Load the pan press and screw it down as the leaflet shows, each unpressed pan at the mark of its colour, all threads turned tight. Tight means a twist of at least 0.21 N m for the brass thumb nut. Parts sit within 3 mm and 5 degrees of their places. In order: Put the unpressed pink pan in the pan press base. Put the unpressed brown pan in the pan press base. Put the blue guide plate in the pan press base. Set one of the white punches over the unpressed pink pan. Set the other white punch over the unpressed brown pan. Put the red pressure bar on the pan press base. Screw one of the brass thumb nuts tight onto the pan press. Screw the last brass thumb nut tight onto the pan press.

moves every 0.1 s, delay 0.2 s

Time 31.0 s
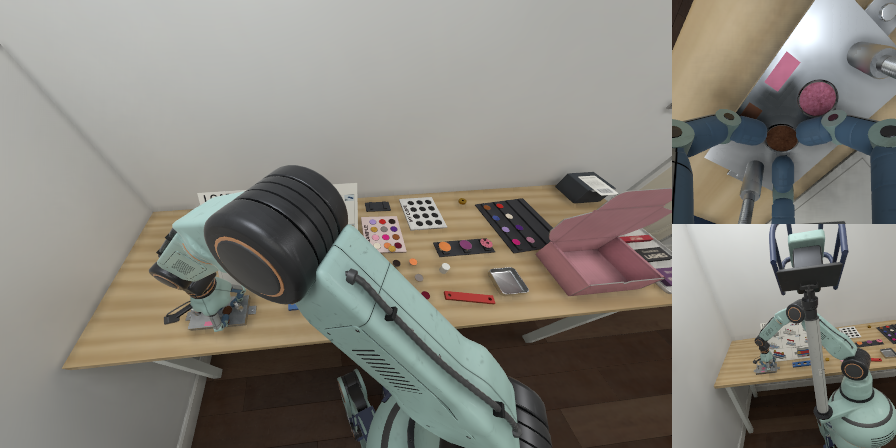C550 R423660305500600500477500597028t500477633i519510633m481510632e486542282

hold
hold
R500492500
R502482501
R509471504
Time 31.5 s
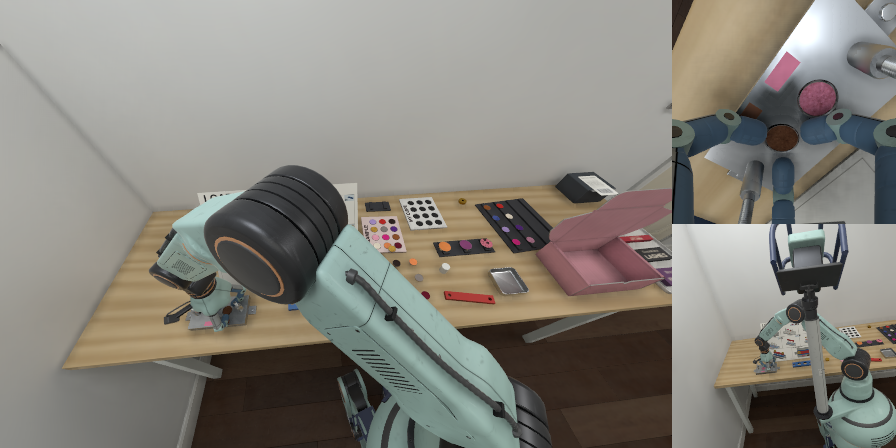C550 R423659305500600500477500597029t500477633i520511633m480511632e487541282

R517464507500501500500
R528465506500502499500
R534470504500503499500
R531478502
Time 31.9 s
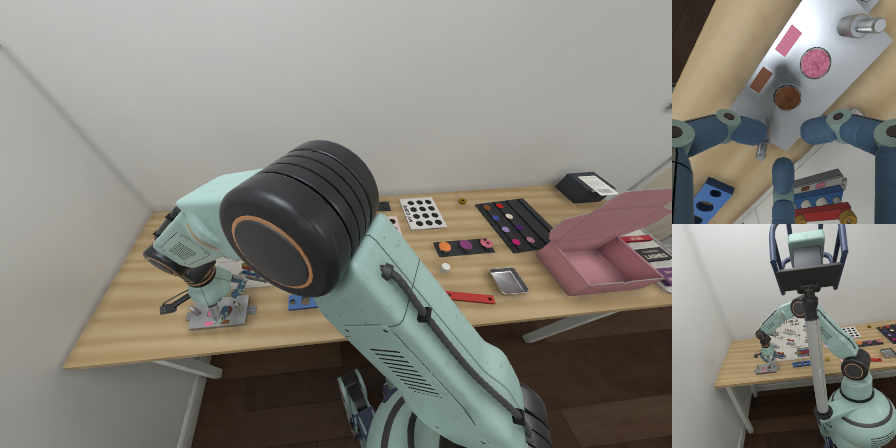C550 R432643307500600500479500598029t500477633i520511633m480511632e496532280

R523487502
R512494501
R503498500
hold
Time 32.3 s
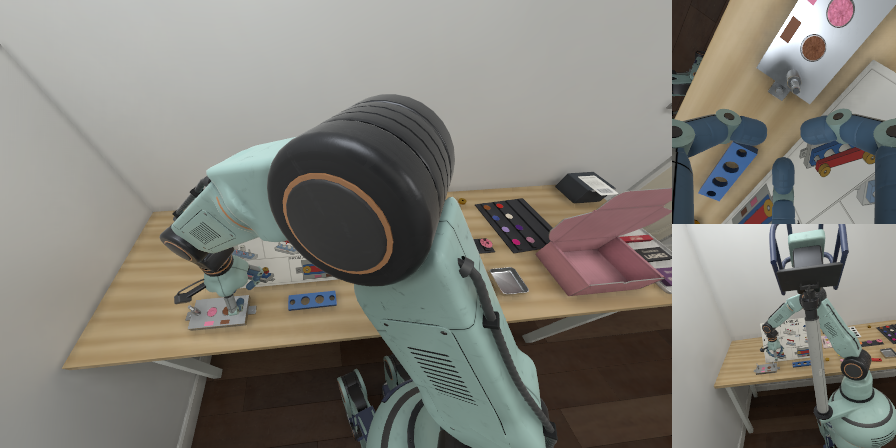C550 R440638308500600500480500598029t500477633i520511633m480511632e505525279

hold
Ri500501500
Rt500493506i506504506m494504506
Rt500479513i521513514m478513515
Rt500457515i536521515m463522516
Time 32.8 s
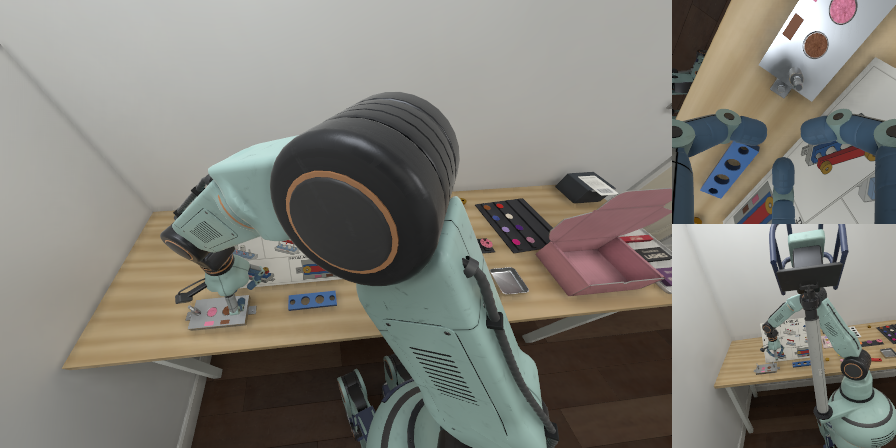C550 R440638308500600500480500598036t500474636i523513636m477513636e505525279

Rt500454509i543525508m457525508
Rt500466502i530517501m470517501
Rt500479497i519511497m482511497
Rt500490498
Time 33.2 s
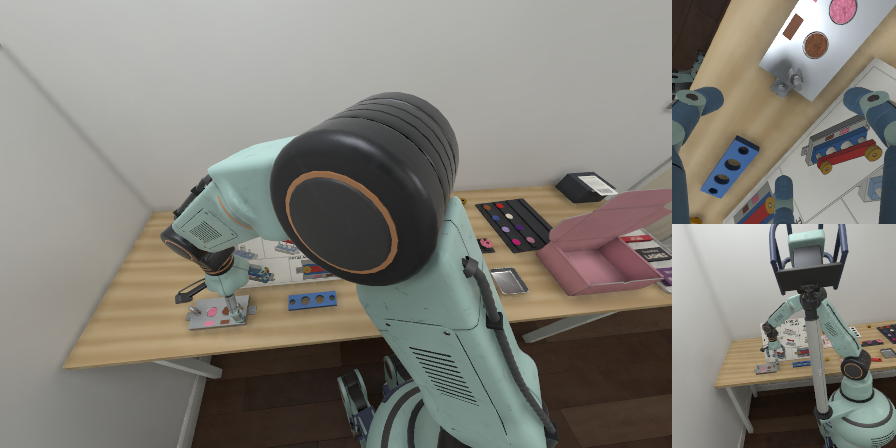C550 R440638308500600500480500598134t500425648i565538648m434538648e505525279

hold
hold
R506500501500500501500t500506500i495497500m505497500
R513501502t500513500i490494500m510494500
